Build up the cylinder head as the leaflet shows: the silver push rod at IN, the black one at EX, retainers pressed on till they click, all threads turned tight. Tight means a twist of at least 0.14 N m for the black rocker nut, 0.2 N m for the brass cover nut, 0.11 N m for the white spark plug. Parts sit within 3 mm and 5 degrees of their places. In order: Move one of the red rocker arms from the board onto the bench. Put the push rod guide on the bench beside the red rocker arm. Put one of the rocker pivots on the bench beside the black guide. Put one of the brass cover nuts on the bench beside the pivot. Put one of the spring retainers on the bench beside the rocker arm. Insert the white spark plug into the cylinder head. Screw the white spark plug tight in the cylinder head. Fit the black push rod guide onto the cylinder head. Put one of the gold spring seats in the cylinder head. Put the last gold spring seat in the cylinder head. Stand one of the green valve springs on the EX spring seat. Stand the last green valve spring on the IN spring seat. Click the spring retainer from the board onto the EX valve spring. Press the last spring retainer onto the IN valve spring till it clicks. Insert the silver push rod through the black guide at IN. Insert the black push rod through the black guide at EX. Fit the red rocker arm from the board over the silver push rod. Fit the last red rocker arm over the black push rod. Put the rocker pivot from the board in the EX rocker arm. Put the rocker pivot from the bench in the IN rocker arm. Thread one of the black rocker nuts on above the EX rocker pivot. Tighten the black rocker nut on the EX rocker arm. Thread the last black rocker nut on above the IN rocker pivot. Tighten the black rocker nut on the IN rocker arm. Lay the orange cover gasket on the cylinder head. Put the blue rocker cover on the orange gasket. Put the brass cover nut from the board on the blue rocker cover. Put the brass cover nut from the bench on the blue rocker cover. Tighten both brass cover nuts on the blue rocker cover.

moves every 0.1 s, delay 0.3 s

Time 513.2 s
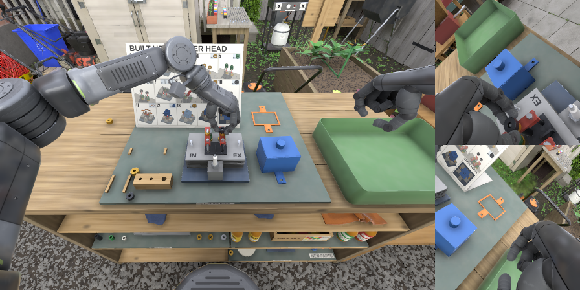C547 R580563323501600500474500597010t517529607i518564608m506544574r490540566l479539559e634541250 L502588347500600500404500527013t515468624i524440625m506440625r490457556l478458551e419551316 E500545

L502501507501545500500e541490503
L502501507501528501500t499484495m500506498r500499500
L502501506501511501500
hold
hold
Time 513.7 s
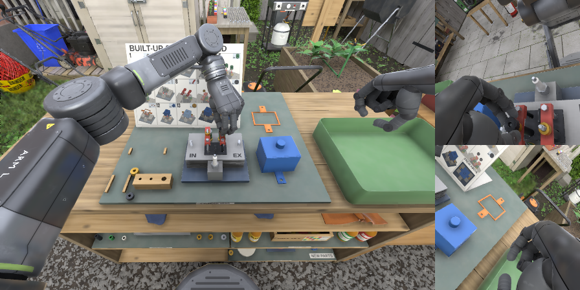C547 R580563323501600500474500597010t517529607i518564608m506544574r490540566l479539559e634541250 L502588347502600499453501588013t515468624i524440625m506440625r490457556l478458551e442552320 E500545

L502502506500499501500t499488496i499505498m500504498
L502502506500495501500t500496499i500502499m500502499
L501502506501484501500t500501500i500499500m500499500
L501501505501472501500t500501500i500498500
L499501504500459501500t500501500i500498500m500498500e438496494
